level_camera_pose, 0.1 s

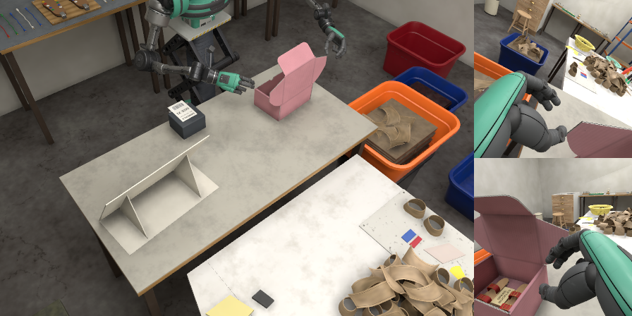R 53 1157 1398, 70 63 35, 66 -37 -65, 31, tips 15 24 124, 23 70 125, 6 70 125, -10 40 66, -21 39 60. L 434 1143 1594, -34 43 -84, -93 -1 37, 31, tips 15 -24 124, 24 -70 125, 6 -70 126, -10 -41 66, -21 -40 59. Base. Camera 1341, 1 76 65, 100 -1 0
R513789599570563535566463435031t500500500i500500500m500500500r500500500l500500500 L608786649466543416407499537031t500500500i500500500m500500500r500500500l500500500 B500500500

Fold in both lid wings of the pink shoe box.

R516788590578553533550480416032r500500499 L608786648466543416407499537031i500501500r500500499l500500499
